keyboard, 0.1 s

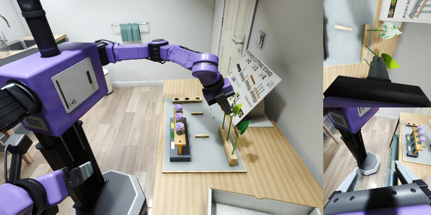R -234 343 236, -8 66 75, 95 -17 25, 94. L 224 408 546, 48 87 6, 88 -48 -4, 2. Base. Camera 1449, -3 57 82, 100 6 0

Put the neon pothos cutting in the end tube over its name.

L> a6 r15 w4 z2
